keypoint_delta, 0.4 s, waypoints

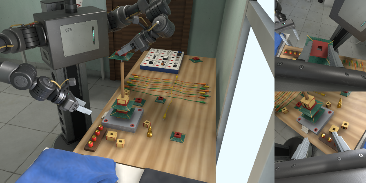R -222 601 877, 65 67 37, 50 -1 -87, 66. L -60 384 1001, -80 56 22, 27 0 96, 44. Base. Camera 762, 0 51 86, 100 -1 0

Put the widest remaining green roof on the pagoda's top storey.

L500657500498499489503499508 B500500500
